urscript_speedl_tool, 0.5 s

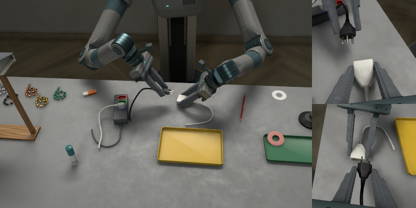R -27 899 948, 56 81 -17, -29 0 -96, 34. L 56 957 946, -64 74 20, 29 0 96, 45. Camera 979, -5 72 69, 100 6 0

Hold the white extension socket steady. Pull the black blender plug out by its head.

speedl(in_tool([0.039, 0.042, 0.020, -0.04, 0.02, 0.06]), a=5) # right
rq_move(255) # right
speedl(in_tool([0.000, 0.000, -0.007, 0.00, 0.00, 0.00]), a=5) # left
rq_move(118) # left
